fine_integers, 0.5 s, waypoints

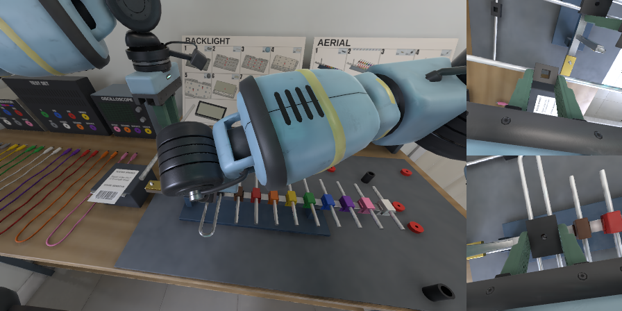R 443 72 123, 51 0 -86, -1 -100 -1, 39. L 516 186 238, 0 -1 -100, -100 1 0, 31. Base. Camera 210 8 430, 74 7 -67, 10 -99 0
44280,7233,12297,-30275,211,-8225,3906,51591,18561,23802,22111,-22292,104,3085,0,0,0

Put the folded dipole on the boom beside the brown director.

44286,7253,11149,-30283,113,-8034,2908,51584,18615,23776,22112,-22288,99,9,5,-5,0
